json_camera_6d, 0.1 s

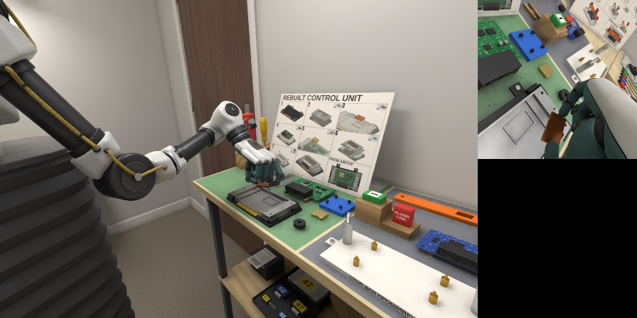R 69 78 646, 6 98 21, 80 8 -60, 22, tips 17 21 107, 17 71 108, 6 45 63, -11 43 56, -22 42 51. Base. Camera 356, -9 -94 -32
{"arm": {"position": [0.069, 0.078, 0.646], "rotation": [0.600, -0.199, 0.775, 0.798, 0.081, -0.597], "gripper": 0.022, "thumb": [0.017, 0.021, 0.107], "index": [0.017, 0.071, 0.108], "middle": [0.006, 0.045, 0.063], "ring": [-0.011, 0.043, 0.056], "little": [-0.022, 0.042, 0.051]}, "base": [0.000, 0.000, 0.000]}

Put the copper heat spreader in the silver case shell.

{"arm": {"position": [0.078, 0.085, 0.657], "rotation": [0.709, -0.184, 0.681, 0.704, 0.120, -0.700], "gripper": 0.007, "thumb": [0.017, 0.031, 0.104], "index": [0.019, 0.060, 0.104], "middle": [0.006, 0.045, 0.063], "ring": [-0.011, 0.043, 0.056], "little": [-0.021, 0.042, 0.051]}, "base": [0.000, 0.000, 0.000]}
